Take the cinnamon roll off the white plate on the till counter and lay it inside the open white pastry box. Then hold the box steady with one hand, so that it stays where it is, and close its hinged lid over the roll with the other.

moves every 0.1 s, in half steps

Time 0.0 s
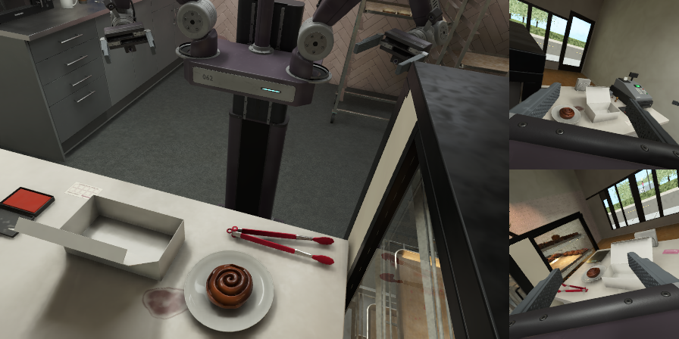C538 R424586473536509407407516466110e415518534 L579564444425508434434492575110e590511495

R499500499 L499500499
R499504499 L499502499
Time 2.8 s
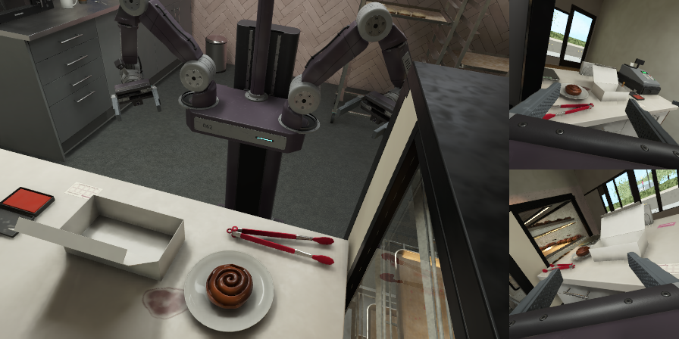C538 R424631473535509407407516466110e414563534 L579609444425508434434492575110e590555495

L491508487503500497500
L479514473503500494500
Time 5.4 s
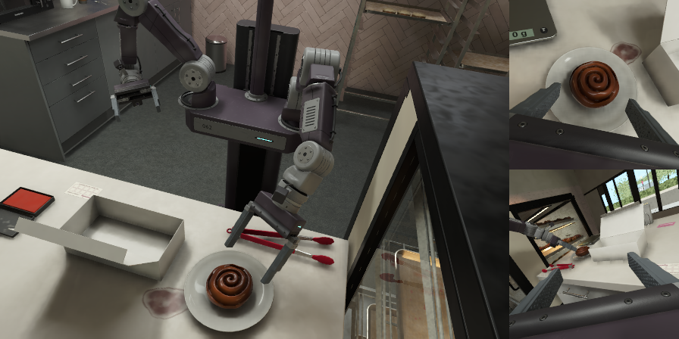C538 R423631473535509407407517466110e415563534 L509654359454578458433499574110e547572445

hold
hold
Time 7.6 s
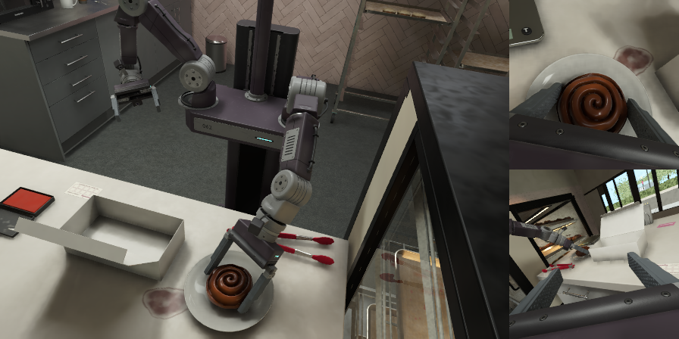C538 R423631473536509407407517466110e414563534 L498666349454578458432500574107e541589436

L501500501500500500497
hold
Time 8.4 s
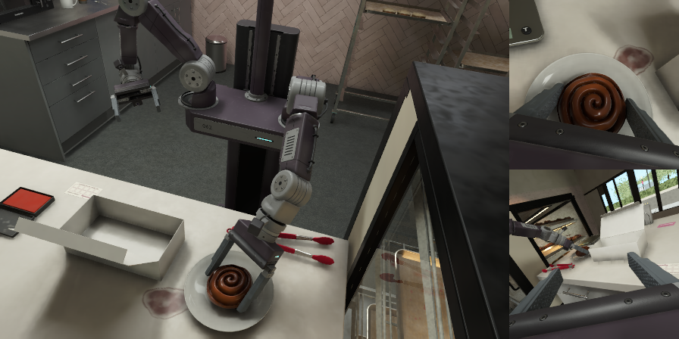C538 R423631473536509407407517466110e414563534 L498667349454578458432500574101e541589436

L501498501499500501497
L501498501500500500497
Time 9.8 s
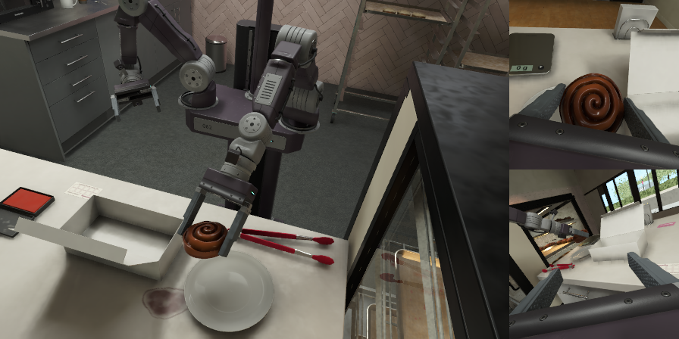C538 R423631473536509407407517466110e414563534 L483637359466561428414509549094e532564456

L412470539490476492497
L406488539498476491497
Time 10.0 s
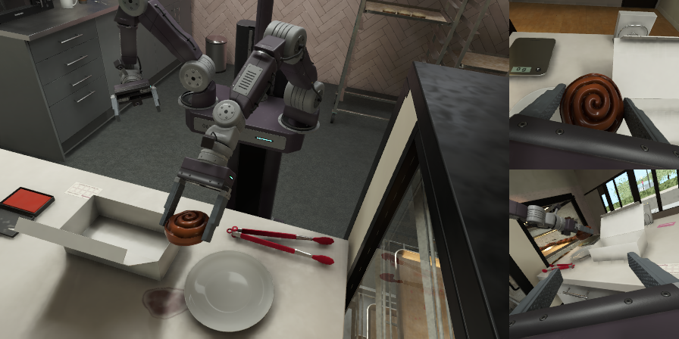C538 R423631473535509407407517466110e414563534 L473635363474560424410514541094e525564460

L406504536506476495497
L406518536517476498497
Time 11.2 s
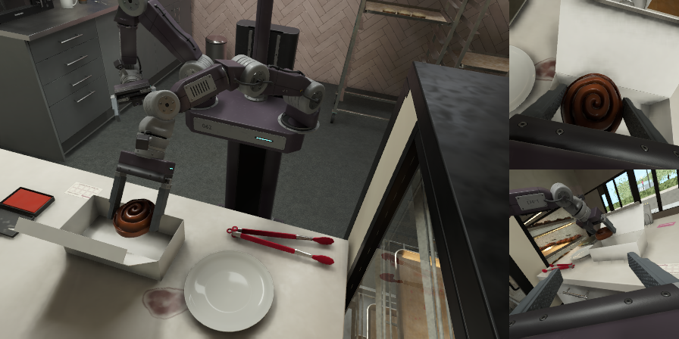C538 R423631473536509407407517466110e415563534 L445643373483578439404500527091e504586457

L504498502500500500497
L504498502500500500497
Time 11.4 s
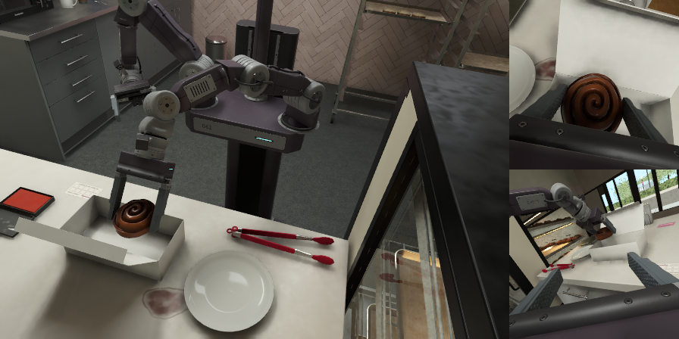C538 R423631473536509407407517466110e415563534 L445643373483578440404500527090e504587457

L503496503500500500497
L501498501500500500497
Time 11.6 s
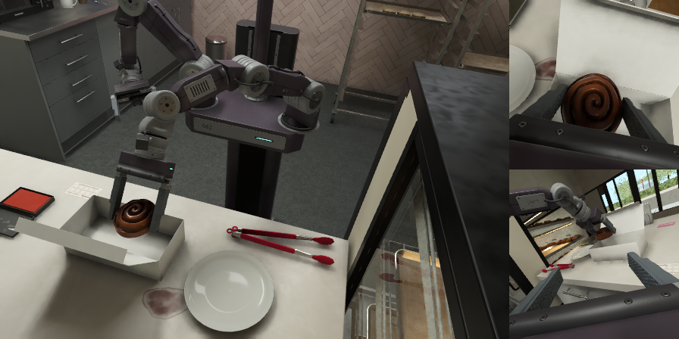C538 R423631473536509407407517466110e415563534 L445643373483578440404500527090e504587457

L501498501500500500497
L503498500500500500497
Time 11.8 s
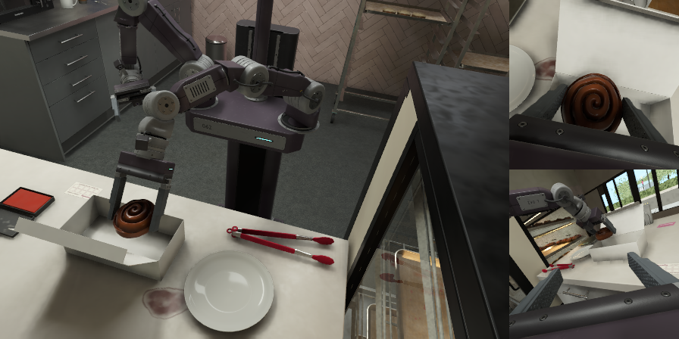C538 R423631473536509407407517466110e415563534 L445643373483578440404500527090e504587457

L504496502499500501497
L504496502499500501497
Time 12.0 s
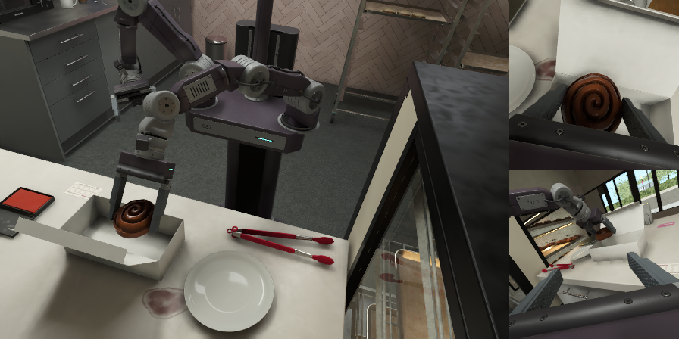C538 R423631473536509407407517466110e415563534 L445643373483578439404500527090e504587457

L503496503500500500497
L503498503500500500497
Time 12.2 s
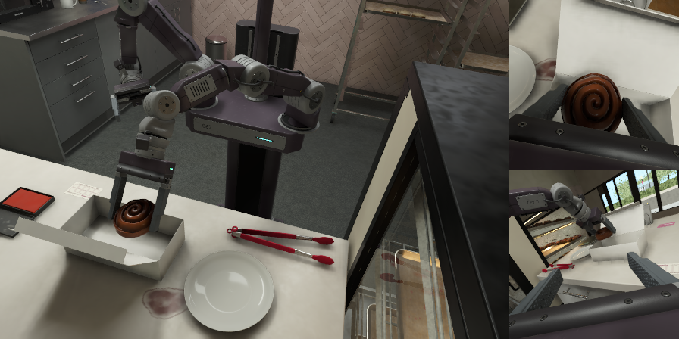C538 R423631473536509407407517466110e415563534 L445643373483578439404500527089e504587457

L501498501500500500497
L501496501500500500497
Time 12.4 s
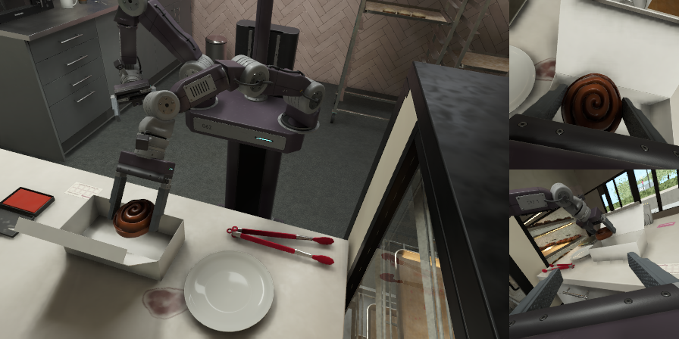C538 R423631473536509407407517466110e415563534 L445643373483578439404500527089e504587457

L504498502500500500497
L504498502500500500497
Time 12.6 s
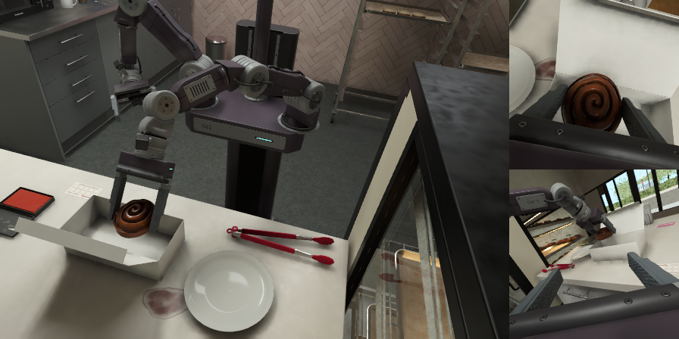C538 R423631473536509407407517466110e415563534 L445643373483578439404500527089e504587457

L504496502500500500497
L503496503500500500497
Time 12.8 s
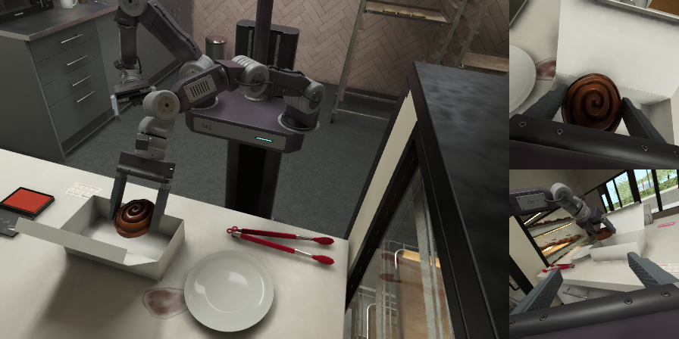C538 R423631473536509407407517466110e415563534 L445643373483578440404500527089e504587457

L501504501499500501497
L501516501499500501497
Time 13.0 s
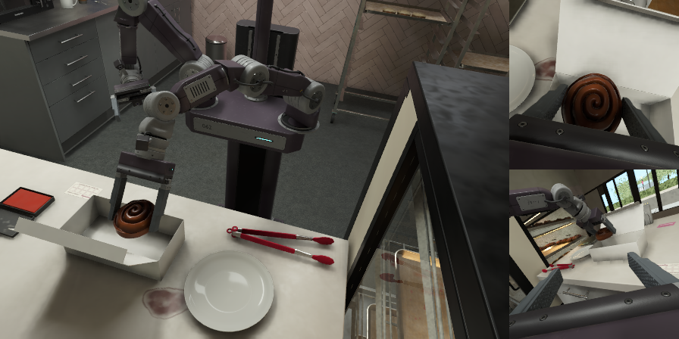C538 R423631473536509407407517466110e415563534 L445644373483578439404500527089e504587457

L503536503500500500497
L503558503500500500497
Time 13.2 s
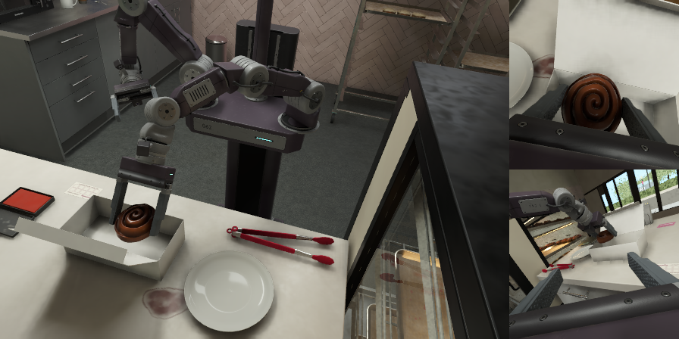C538 R423631473536509407407517466110e415563534 L445649373483578439404500527089e504587457

L504574502500500500497
L504578502500500500497
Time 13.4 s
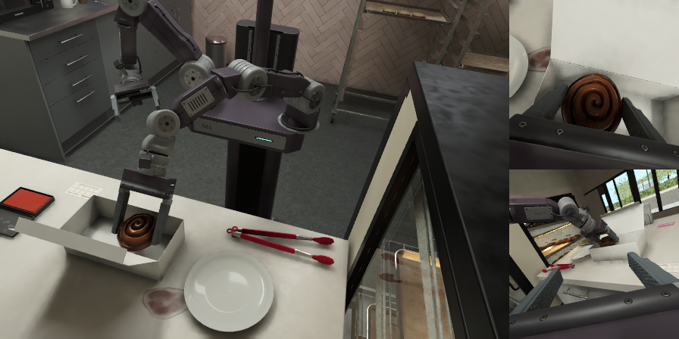C538 R423631473535509407407517466110e415563534 L445657373483578439404500527088e503589456

L504568502500500500497
L503548503501500501497
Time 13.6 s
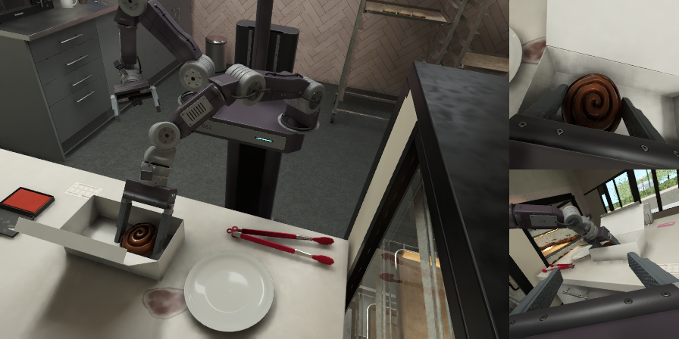C538 R423631473535509407407517466110e415563534 L445664373483578439404500527088e502592456

L503528503501500501497
L503514503500500500497
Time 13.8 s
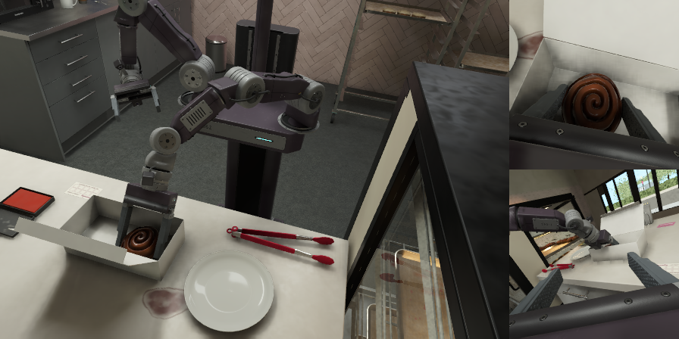C538 R423631473536509407407517466110e415563534 L445667373483578440404500527088e502594455

L503504503499500501522
hold
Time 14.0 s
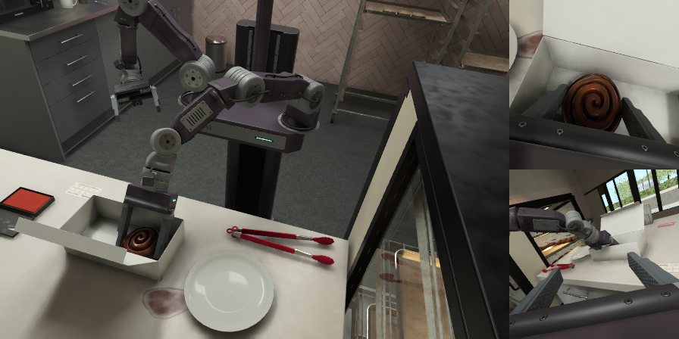C538 R423631473536509407407517466110e415563534 L445667373483578439404500527088e502594455

hold
hold
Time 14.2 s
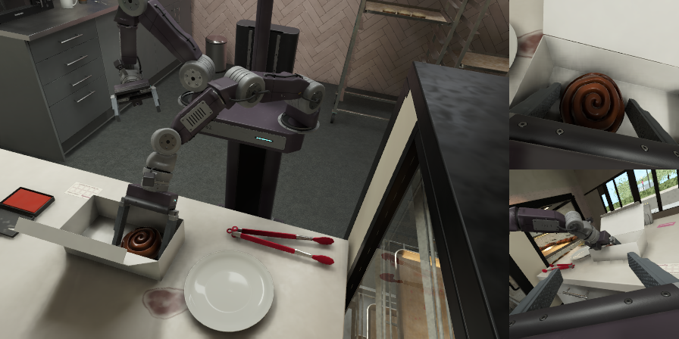C538 R423631473536509407407517466110e415563534 L445667373483578439404500527110e502594455

hold
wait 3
R499502487503500503500 L503480503
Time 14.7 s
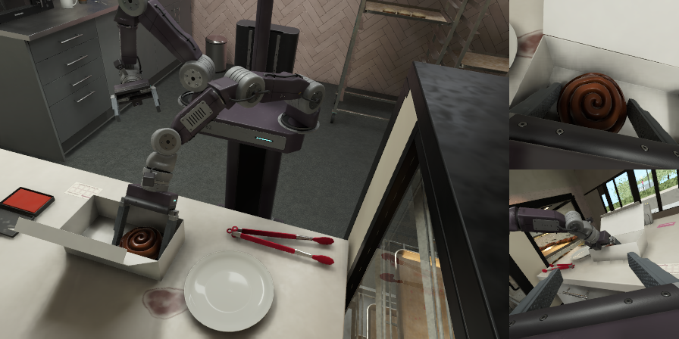C538 R423631473536509407407517466110e415563534 L445667373483578439404500527110e502594455

R494508470504498504496 L505460506500502500500
R487518444510494508500 L512432508496508501500
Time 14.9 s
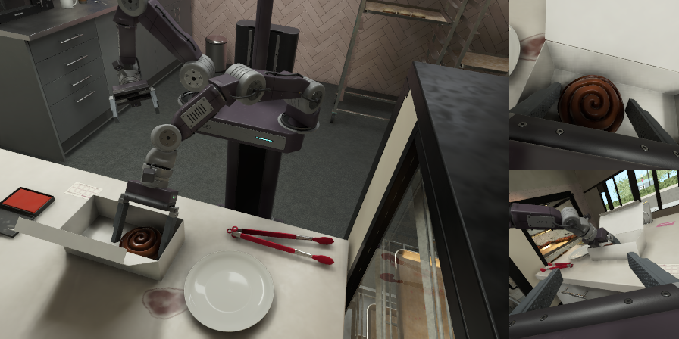C538 R423632470536511407407516466107e414563532 L446664374482578439404500527110e503591456

R481526423512494511497 L522410504491512502500
R478528410515494513500 L543404491484518506500
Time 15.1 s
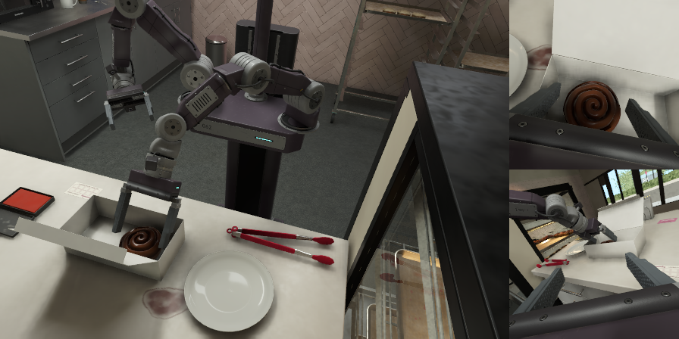C538 R420635462538516409408514464104e414563525 L447655374479575438405500532110e506583458

R475530404516494515496 L564414475481522509460
R474530402516494515500 L579440459481520512460
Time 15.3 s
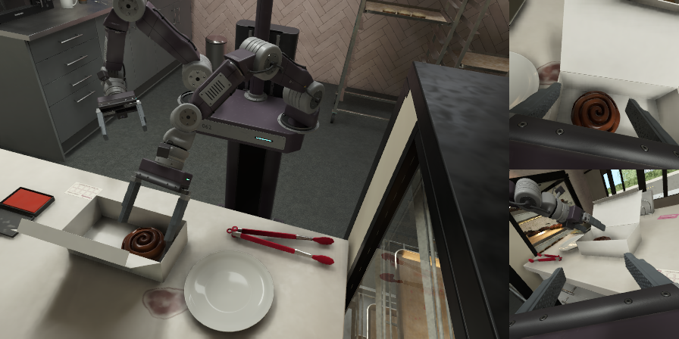C538 R417638452540523411408512462100e415563517 L453645372472570435408499539110e513573459

R475528407515496513500 L582466447484516512460
R479522430511498512500 L563486454490512509460
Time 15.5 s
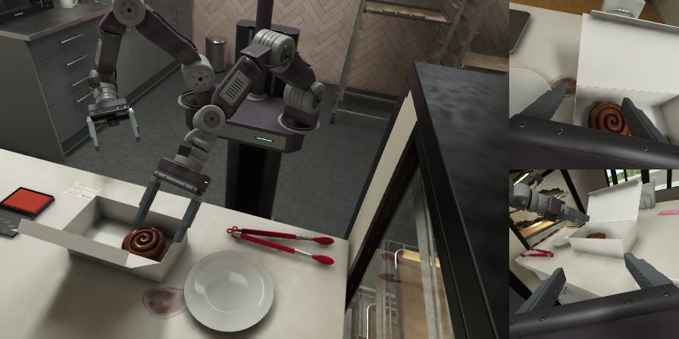C538 R415641442541530414409509460100e415565510 L462642366464565432411498545077e520569458

R487514453507500507500 L540494467493508507460
R489510467505500506500 L530494473493506507460
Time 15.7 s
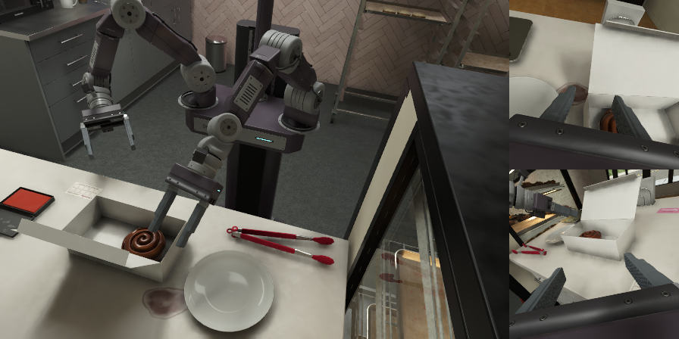C538 R413643436541533415409508459100e415565507 L466641362461562432412497548047e523569456

R490508471505498506497 L528494475493504507460
R492510470505498506500 L530496473494504505470
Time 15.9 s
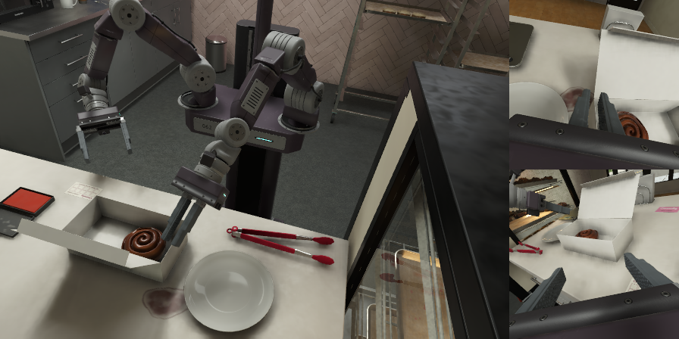C538 R412644433541536416409507458100e415566505 L469641360458559431413496549004e526569455

R491512460507498507500 L526500466493508507500
R486522437509496510500 L516506443488516511500
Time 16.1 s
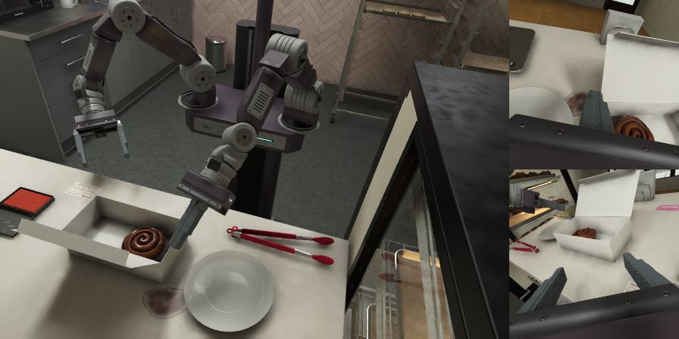C538 R411646429541539418410506458097e416567502 L471641356455556431415495552000e527570452

R484532420514494512495 L500512425482524516500
R490540415514494512500 L478516428478528517500
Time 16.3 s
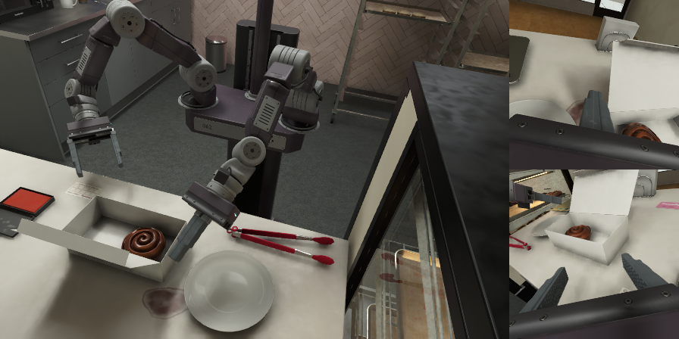C538 R409649421542544421411505455092e415570497 L471642349447550432419494559000e529577446

R498544421512496513500 L462512443477528516500
R508548434512496513500 L455508457475526514500
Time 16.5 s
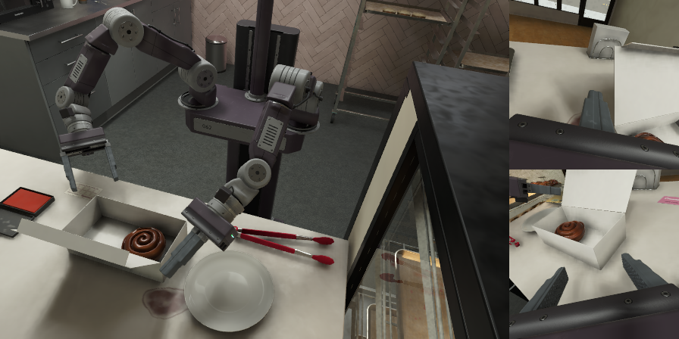C538 R409654412542550424412503453092e416574491 L467644342437542434426495567000e530586440

R514548447511496512500 L459506470477524513500
R516540464508496509500 L470504481481518509500
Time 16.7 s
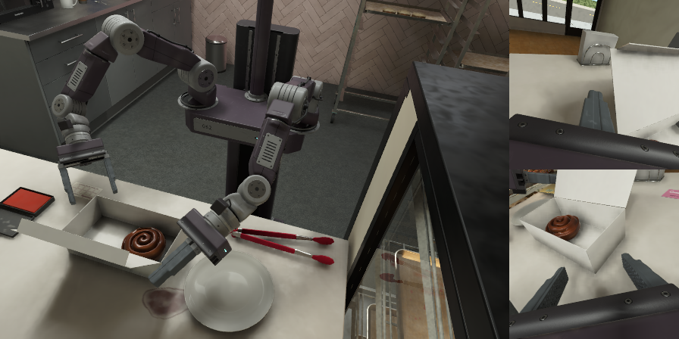C538 R410659406541554427412502452092e417578486 L463645338430534437433498574000e530595436

R514528477505498506500 L482502489487512506500
R508512490
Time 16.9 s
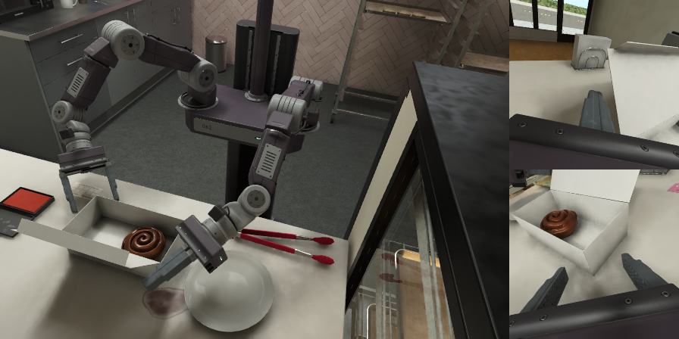C538 R411663403541557429413501451092e417580484 L461646337426529439436500577000e530601435

hold
L501494504499500501500
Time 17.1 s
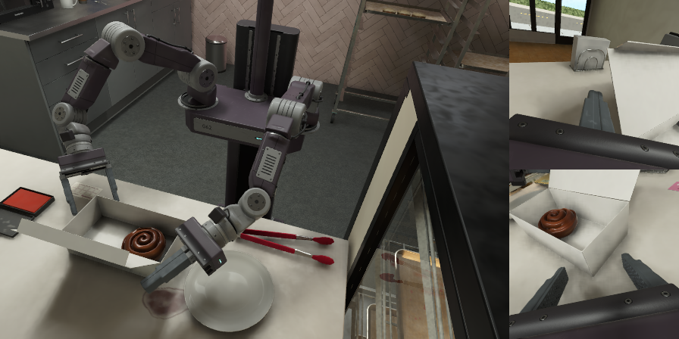C538 R411663403541557429413501451092e417580484 L460646337426528439437500577000e530602434

hold
hold
